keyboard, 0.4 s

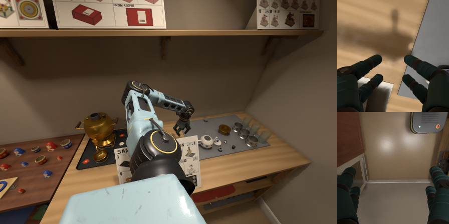R 372 249 -497, 0 100 0, -21 0 98, 112, tips 19 -66 131, 19 66 131, -19 66 131, -19 -66 131. L 90 574 558, -7 99 13, 90 0 45, 33, tips 19 25 131, 19 -25 131, -19 -25 131, -19 24 131. Base. Head 78 36. Camera 1517, 0 59 81, 100 0 0

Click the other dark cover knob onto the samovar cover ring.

R> w1 L> x1 B 62 -4 -4.9
